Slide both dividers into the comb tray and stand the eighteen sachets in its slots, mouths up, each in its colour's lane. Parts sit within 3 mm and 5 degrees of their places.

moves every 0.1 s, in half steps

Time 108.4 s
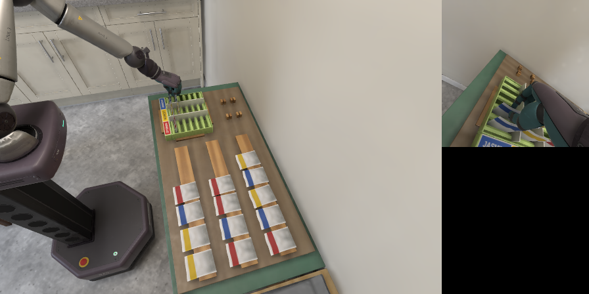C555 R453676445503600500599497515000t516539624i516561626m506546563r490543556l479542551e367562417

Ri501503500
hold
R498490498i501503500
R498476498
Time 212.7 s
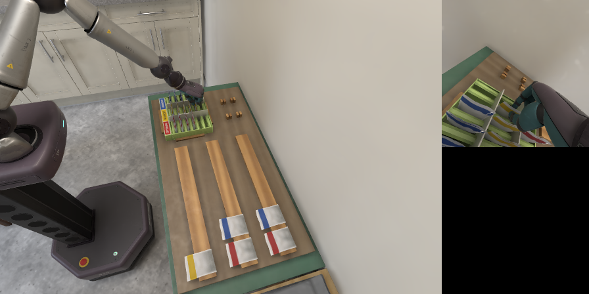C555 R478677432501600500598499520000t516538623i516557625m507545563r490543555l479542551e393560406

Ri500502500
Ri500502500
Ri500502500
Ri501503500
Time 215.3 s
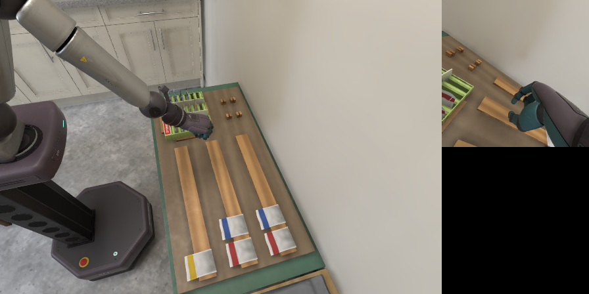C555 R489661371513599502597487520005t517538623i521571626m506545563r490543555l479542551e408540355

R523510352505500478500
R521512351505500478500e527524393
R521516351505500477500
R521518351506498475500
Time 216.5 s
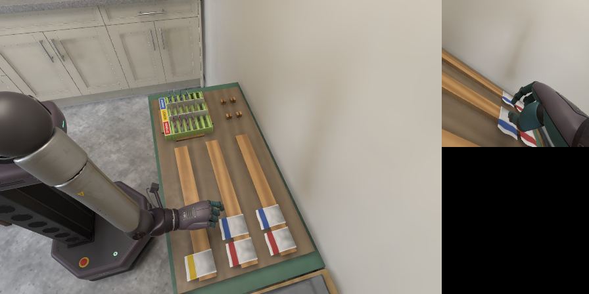C555 R502677305557581514579442518005t517538623i521571626m506545563r490543555l479542551e422570304

R501562450506500471500
R500542472503500480500
R500522488
R499508496
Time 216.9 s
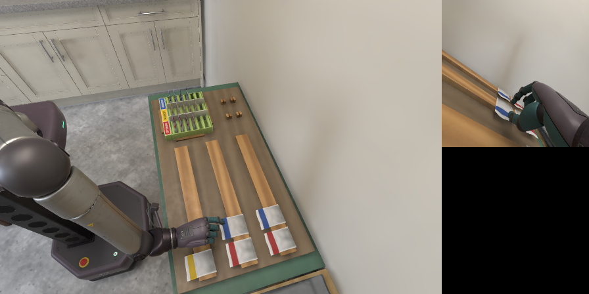C555 R503685298567573516571431517005t517538623i521571626m506545563r490543555l479542551e424584297

hold
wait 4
R499498504
R499498506
hold
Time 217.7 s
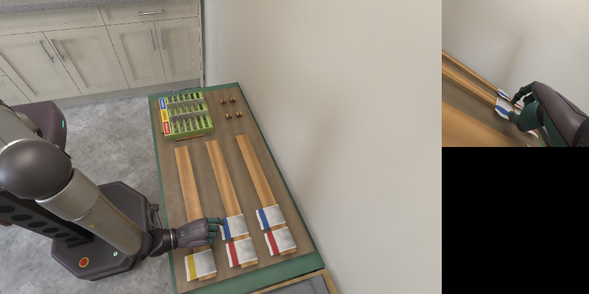C555 R503686299567572516570431517005t517538623i521571626m506545563r490543555l479542551e424585297

hold
hold
hold
R502506500t499489502i494498500m500499512r500497511l500497509
R508514501500500498500
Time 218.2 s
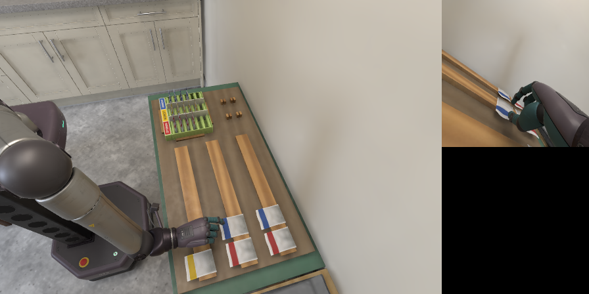C555 R503686299567572516570431517006t516537623i520571626m507544565r490542557l479541552e424585297

R512524502t499491501i495497500r500498509
R516528504i498497500r500500502l500500502
R518526505r500500501
R520518505
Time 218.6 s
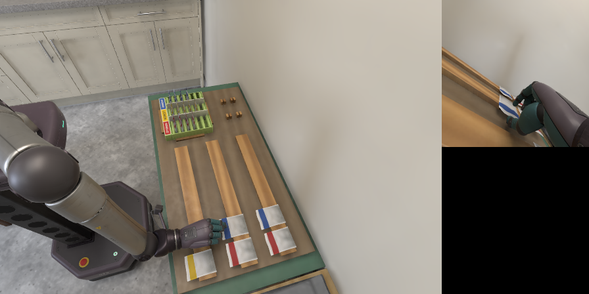C555 R505690299568572516570430517013t515528624i515567626m507544574r490540566l478539559e426590297

R523510507
R523502507
R517500506
R509498505
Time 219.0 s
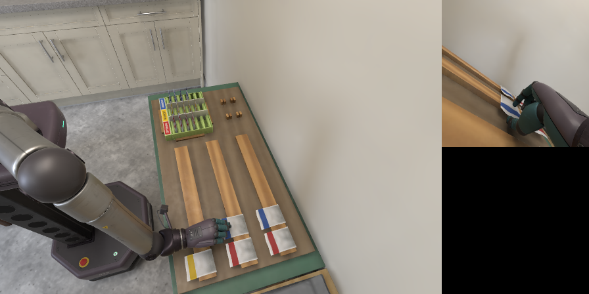C555 R509692300568572516570430517013t515528624i515567626m507544575r490540566l478539559e427592298

hold
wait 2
R498498500
hold
hold
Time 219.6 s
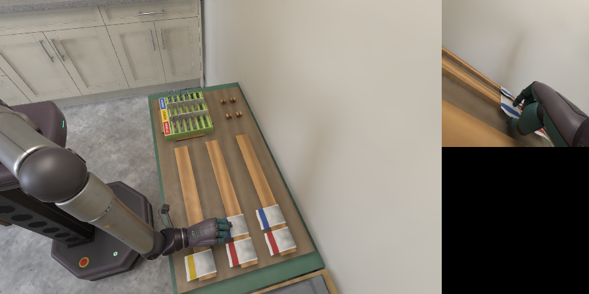C555 R510692300568572516570430517013t515528624i515567626m507544575r490540566l478539559e427592298

hold
R496500499
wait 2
R498494500t500504500i501493499
R498488500
R498482500
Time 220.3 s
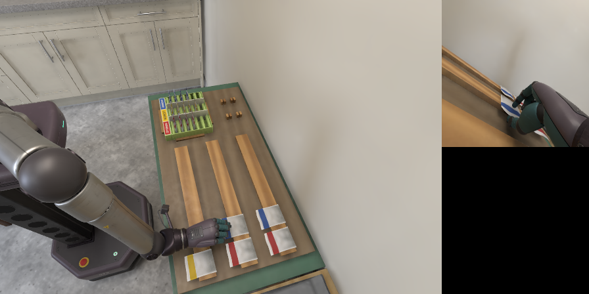C555 R510691300568572516570430517007t516531624i516562625m507544575r490540566l478539559e427592298

R498482502t499504500i500496500
R500482502t499504500i500497500
R500482502i500497500
R500482502t500504500i501496500
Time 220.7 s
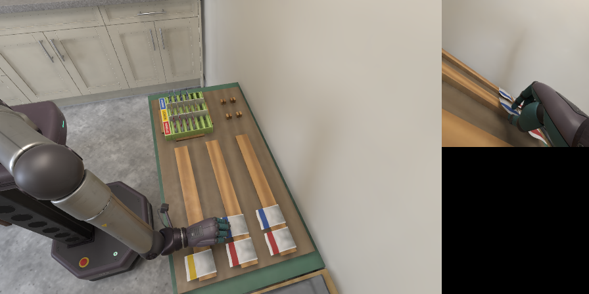C555 R510689300568572516570430517002t515534624i516559625m507544575r490540566l478539559e427590298

R500484502t500502500i500498500
R500486502t501505498i501495498m500500498r500500498l501500499
R502484502t501509496i501491496m500500497r500500497l501500497
R503476505t501510496i502490496
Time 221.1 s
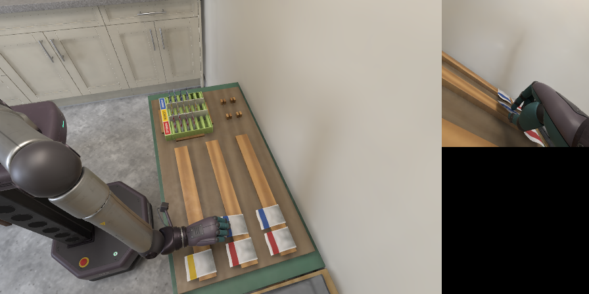C555 R510687300568572516570430517000t515537624i516556625m507544573r490540565l479539558e426588299

R503464508500500502500m500500497r500500497
R501442522499498508500m500500497r500500497l501501497
R497422538496494514500m500500497
R489402561493490521500m500500497r500500497
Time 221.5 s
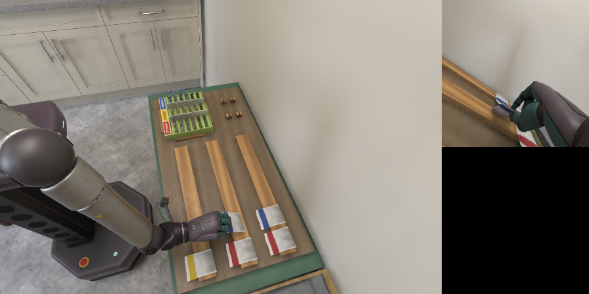C555 R511681302566573516571432517000t515539623i517555624m507544570r490540562l479539555e425580301

R480396582492488527500m500500497r500500497l500500498
R472402601492490529500
R468414615492492531500m500500497r500501497l500500498
R464430626492494529500
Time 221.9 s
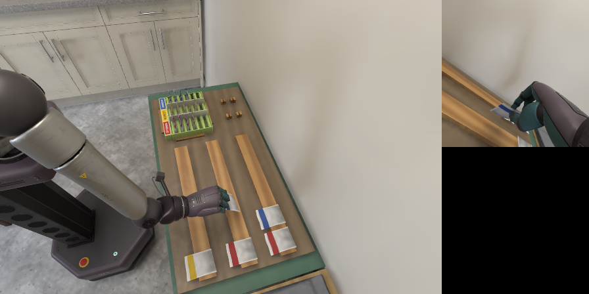C555 R508666315554582516579443524000t515540622i517555624m507544567r491540559l479540553e420559313

R465442634490494527500
R462452638492496525500t501506499m500501497r499501499l500501499
R464460642493496523500
R464466642493498523500
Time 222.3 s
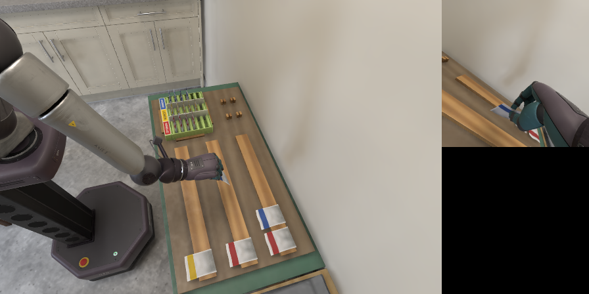C555 R501656338540591513586458529000t515540623i517555624m507545563r490541557l479541551e413546327

R464470642493498523500i501492497r500501499l500501499
R464472642493500521500
R463474644493500521500
R463476644493500519500
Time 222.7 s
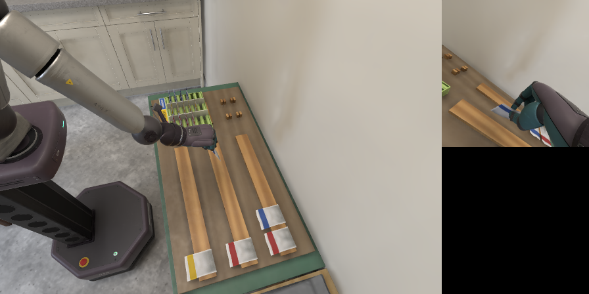C555 R495652361528595510590470530000t515540623i517555624m507545563r490542556l478542551e406539341

R463480644493500519500
R463482644493502519500
R465482645493502519500
R465484645495504518500
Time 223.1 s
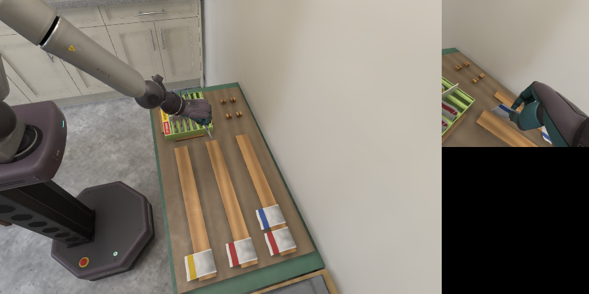C555 R490650384518598506593481531000t515540623i517555624m507545563r490542556l478542551e401536356

R465486645495504518500
R463490644496504516500
R463494644494504515500
R463496644494504513500
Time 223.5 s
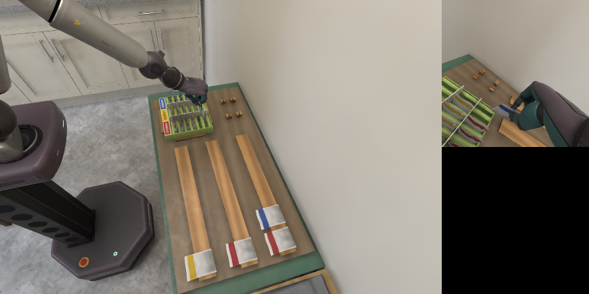C555 R484648407509600503595491529000t515540623i517555624m507545563r490542556l478542551e395537373

R463500644496506512500
R464502642497508510500
R464506642497510508500t502507498r500501500
R464510636499510506500
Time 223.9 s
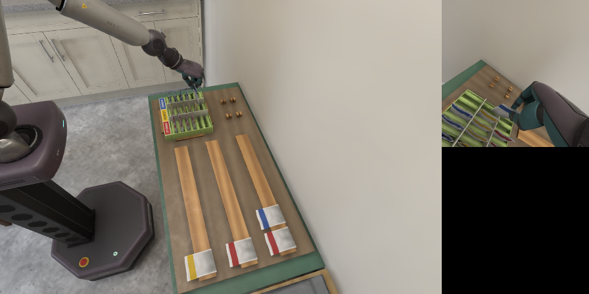C555 R478649429503600500597497525000t515540623i517555624m507545563r490542556l478542551e388542389

R466514626499510504500e473548579
R472514601500510502500e481542562
R477512576500508502500e485536548
R486506544
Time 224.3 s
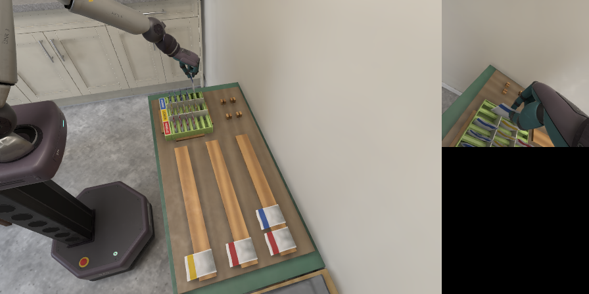C555 R473651448500600500598500520000t516540623i517555624m507545563r490543556l478542551e384549401

hold
hold
hold
hold
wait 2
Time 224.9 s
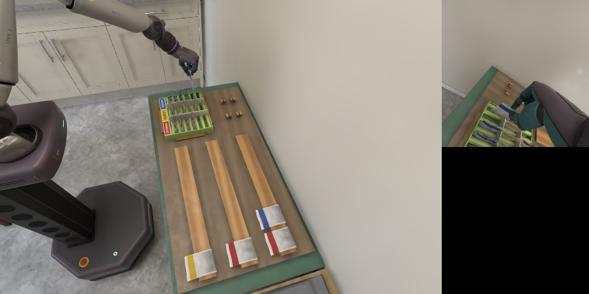C555 R473652451500600500598500519000t516540623i517555624m507545563r490543556l478542551e383551402

R500498498
R501498496
hold
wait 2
R498518498500502502500
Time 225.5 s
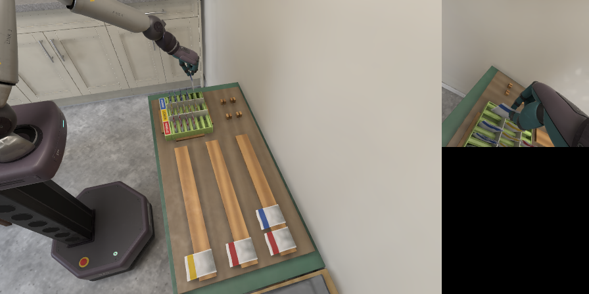C555 R473652450500600500598500519000t516540623i517555624m507545563r490543556l478542551e384551402

R498540498499504504500
R498566498
R500580498499504504500
R498586498
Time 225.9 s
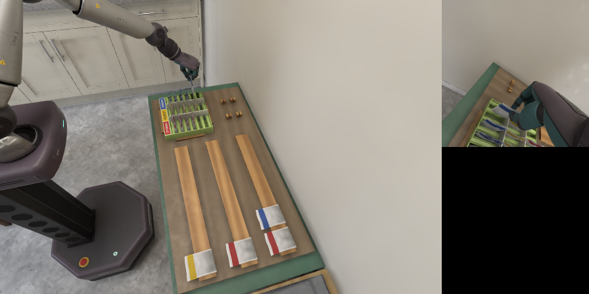C555 R473660450498600499598502518000t516540623i517555624m507545563r490543556l478542551e386555406

R498582498
R498572498
R498558498
R498542498
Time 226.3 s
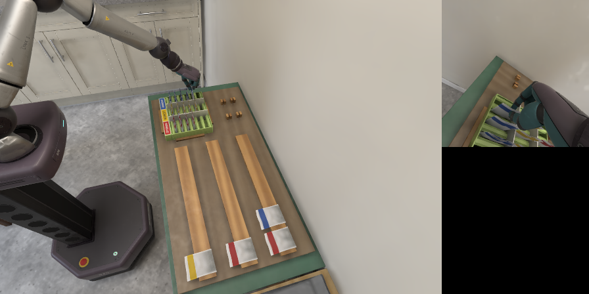C555 R473672450497600499599503517000t516540623i517555624m507545563r490543556l478542551e388562410

R498528498
R498514498
hold
hold
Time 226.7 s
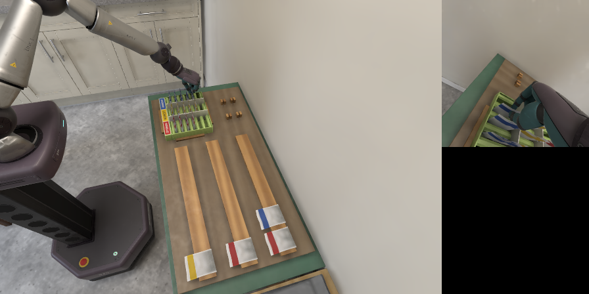C555 R473676450497600499599503517000t516540623i517555624m507545563r490543556l478542551e389565412

hold
Rt500501500i499502500l501500500
Rt500501500
Rt500501500i500502500
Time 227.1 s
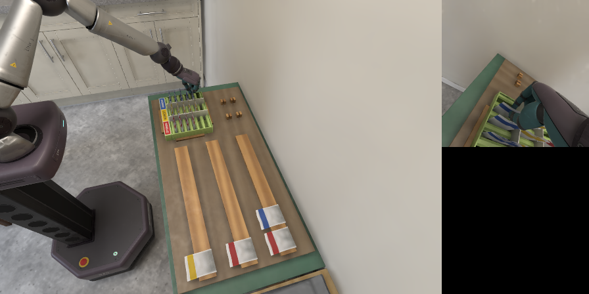C555 R473676450497600499599503517000t515540624i516557625m507545563r490543556l479542551e389565412

Ri500502500
Ri500502500
Ri499502500
Rt500500499i499502500
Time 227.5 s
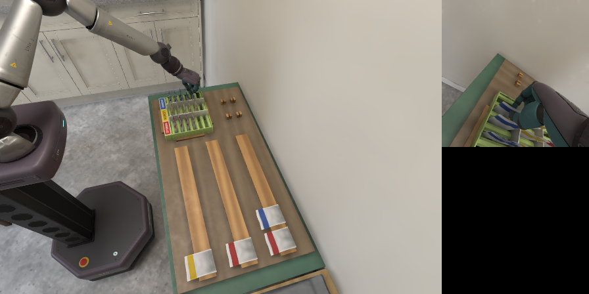C555 R473676450497600499599503517000t515540624i516559625m507545563r490543556l479542551e389565412

Ri499502500
Rt500499500i500502500
Ri501503500
hold
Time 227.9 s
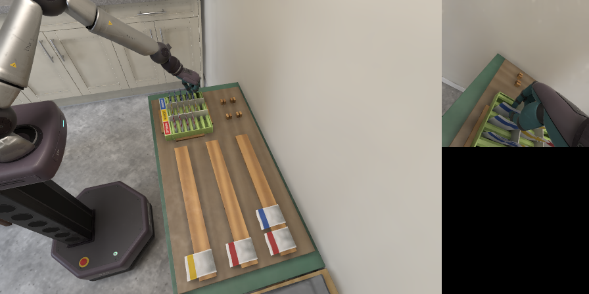C555 R473676450497600499599503517000t515539623i516562625m507545562r490543556l479542551e389565412

Ri501503500
Ri501503500
Ri501503500
R498490498i501503500
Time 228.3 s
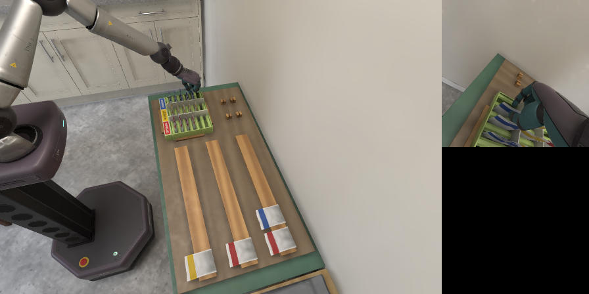C555 R473676450497600499599503517001t515539623i517566625m507545562r490543556l479542551e389565412

R498474498i501504500
R501450496i501504501
R501424490i501504501
R513414467500502500500i501502501
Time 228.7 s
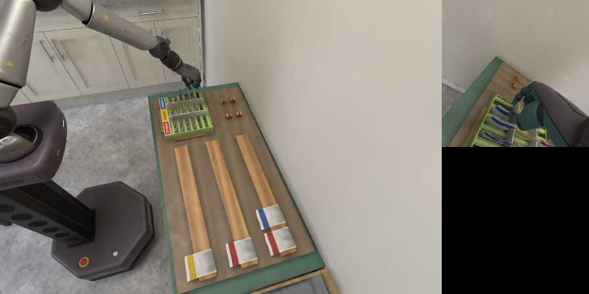C555 R473669450498600499599503517004t515539623i519571625m507545562r490543556l479542551e388561409

R528424431500506500500i502501500
R543446395500508500500
R554468374500510500500
R558482365500510498500i501500500
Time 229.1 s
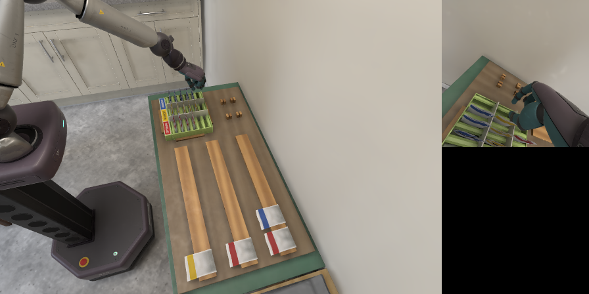C555 R480660435498600499599502513004t515539623i520571625m507545562r490543556l479542551e390553401

R558492363500510498500
R558496363501508494500
R556500362501506492500
R556502361501504490500
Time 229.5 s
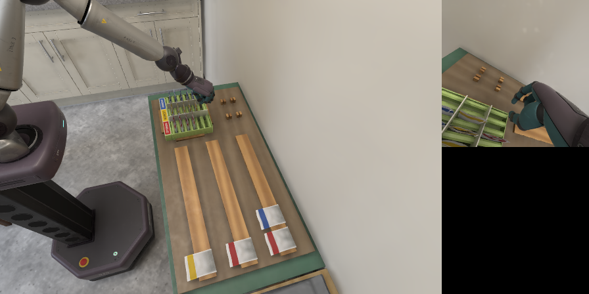C555 R489660413500600500600500508004t515539623i521571625m507545562r490543556l479542551e397549391

R556504362502504488500
R556504362502502486500
R556506362502502484500
R556506362503500482500
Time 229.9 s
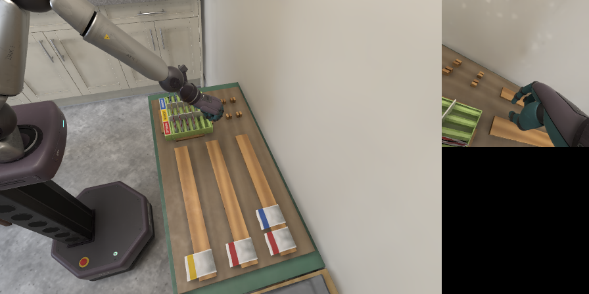C555 R499661392508600501599492507004t515539623i521571625m507545562r490543556l479542551e405548381

R556508362503500482500
R556508362501498480500
R554510362501498480500
R554510362503498480500
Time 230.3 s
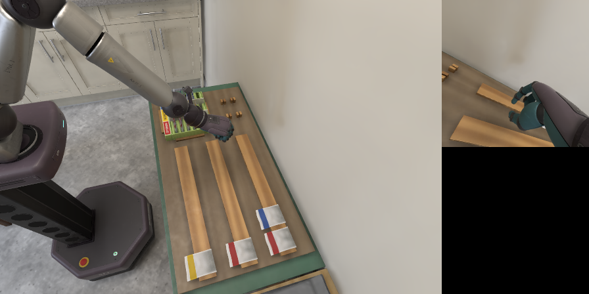C555 R508662370518598501598482508004t515539623i521571625m507545562r490543556l479542551e414549367

R554512362503498478500e550526402
R554514362503498478500e548532404
R554516364503496476500
R553520366503496476500
